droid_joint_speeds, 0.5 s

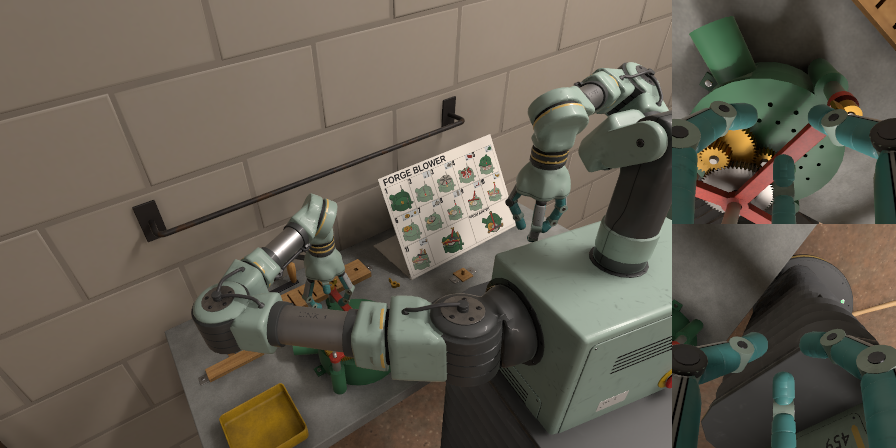R joints 112 24 -70 135 -95 117 55, 263 -80 320, 0 0 -100, -93 -37 0, 29, tips 0 -23 146, 20 11 146, -20 11 146. L joints 83 63 -82 117 -130 115 8, 422 321 138, 0 1 -100, 99 -15 0, 45, tips 0 29 146, 27 -16 147, -27 -16 147. Torso joints 273. Base. Camera -287 462 876, 78 -20 -59, -31 -94 -10

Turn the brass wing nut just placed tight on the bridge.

[0.00, 0.00, 0.00, 0.01, 0.00, 0.00, 0.00, 0.80, 0.000, 0.000, 0.000, 0.000, 0.000, 0.000, 0.000, 0.000, 0.000, 0.00, -0.20, 0.00, -0.08, -0.03, 0.03, 0.10, 0.68, 0.000, 0.002, -0.001, 0.000, 0.000, 0.000, 0.000, 0.000, 0.000, 0.000, 0.000, 0.000, 0.000]
